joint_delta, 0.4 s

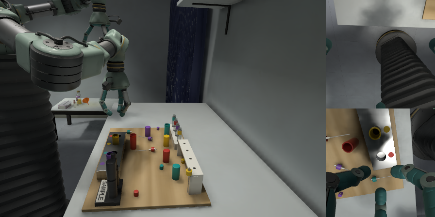R joints 36 67 -39 124 118 -124 -16, 366 -370 142, -1 0 -100, -28 96 0, 35, tips 0 -25 146, 22 13 146, -22 13 147. L joints 106 10 -85 92 -114 119 -46, 452 -25 360, 0 0 -100, 0 -100 0, 142, tips 0 82 147, 71 -41 147, -71 -41 147. Torso joints 481. Base. Camera 76 -1011 400, 58 74 -33, 79 -61 4

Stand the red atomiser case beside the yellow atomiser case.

R426494569422450528241500t500501500i500500500m500500499 B500500500
